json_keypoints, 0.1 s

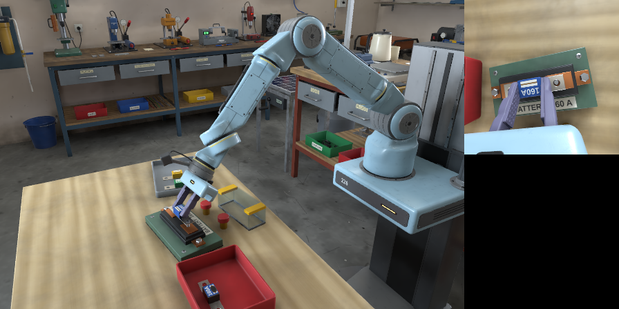R 748 -10 922, 66 11 -74, 16 -99 -1, 31. Base. Camera 945 729 1399, -38 -82 -42, -90 43 -2
{"arm": {"points": [669.2, -23.4, 1011.3, 744.2, 15.1, 922.2, 752.3, -35.0, 921.9]}, "base": [0.0, 0.0, 0.000]}

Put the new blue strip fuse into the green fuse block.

{"arm": {"points": [669.0, -23.6, 1002.6, 746.1, -0.5, 913.1, 749.2, -20.2, 912.9]}, "base": [0.0, 0.1, 0.000]}
